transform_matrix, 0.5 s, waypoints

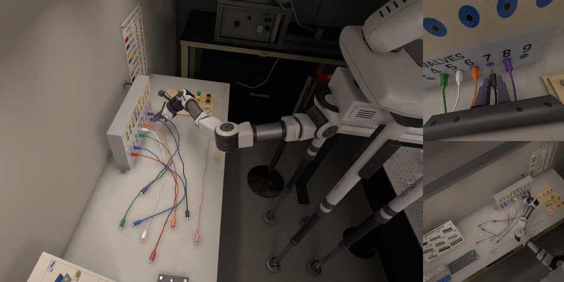R 945 -204 870, 71 0 -71, -1 -100 -1, 15. Base. Camera 646 717 1760, 0 -67 -74, -99 -9 9
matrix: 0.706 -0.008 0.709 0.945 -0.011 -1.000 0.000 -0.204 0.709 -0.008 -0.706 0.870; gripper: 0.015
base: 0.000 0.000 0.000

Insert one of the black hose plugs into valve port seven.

matrix: 0.706 0.002 0.708 0.954 -0.004 -1.000 0.007 -0.203 0.708 -0.008 -0.706 0.871; gripper: 0.000
